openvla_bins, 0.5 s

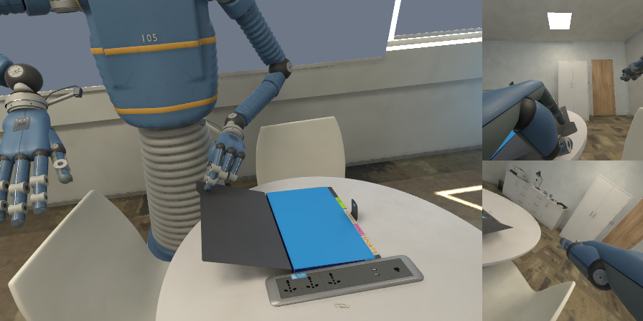R -488 82 754, 10 90 42, 27 38 -88, 46, tips 92 165 119, 47 229 154, 8 245 163, -31 231 155. L -107 80 925, -37 90 -22, -31 10 95, 20, tips 27 -43 198, 29 -107 200, 10 -70 119, -18 -64 107. Camera 1388, -7 -85 -51

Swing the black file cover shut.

128 128 128 128 128 128 76 128 128 128 128 128 128 128 128 128 128 128 128 167 78 106 141 57 138 33 128 128 127 128 128 128 126 128 128 128 128 128
